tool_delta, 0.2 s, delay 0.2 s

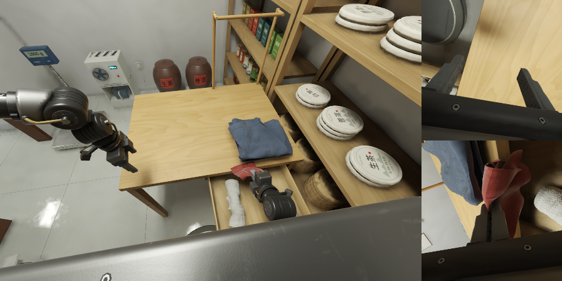R 184 631 275, -13 59 80, 10 81 -58, 3. L -306 543 294, 13 99 5, -31 0 95, 81. Base. Head -9 54. Camera 1503, 0 81 58, 100 0 0

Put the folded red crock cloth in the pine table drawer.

R521510508498501501500 B500500500 E499500
